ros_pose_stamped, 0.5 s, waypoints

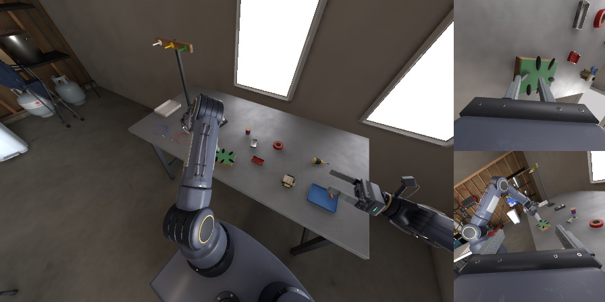R 448 -84 282, -3 100 -7, 93 0 -36, 110. L 446 454 58, 21 -52 -83, 30 -77 56, 36. Camera 34 47 736, 51 39 -77, 61 -79 0
right_pose: {position: {x: 0.4480, y: -0.0843, z: 0.2822}, orientation: {x: -0.599, y: -0.420, z: -0.377, w: 0.568}}
right_gripper: {position: 0.1100}
left_pose: {position: {x: 0.4462, y: 0.4538, z: 0.0576}, orientation: {x: 0.940, y: 0.177, z: 0.055, w: 0.287}}
left_gripper: {position: 0.0361}

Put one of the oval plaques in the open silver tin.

right_pose: {position: {x: 0.4474, y: -0.0850, z: 0.2824}, orientation: {x: -0.599, y: -0.420, z: -0.377, w: 0.568}}
left_pose: {position: {x: 0.4470, y: 0.4526, z: 0.0598}, orientation: {x: 0.940, y: 0.177, z: 0.055, w: 0.288}}
left_gripper: {position: 0.0001}
